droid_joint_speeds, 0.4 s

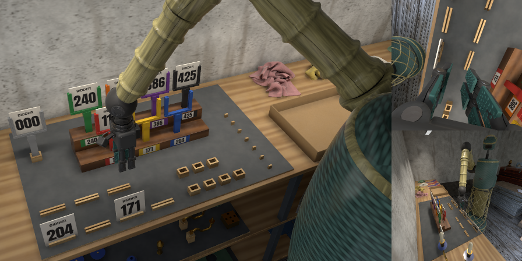R joints 127 -7 13 100 -14 -28 147, 740 -49 200, 0 -1 -100, 85 -52 1, 29. Torso joints 830. Base. Camera 152 632 1121, 35 -67 -66, -85 -52 8

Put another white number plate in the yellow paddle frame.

[-0.09, -0.24, 0.02, 0.16, 0.04, 0.31, 0.19, 0.74, 0.000, 0.000, 0.000, 0.000]
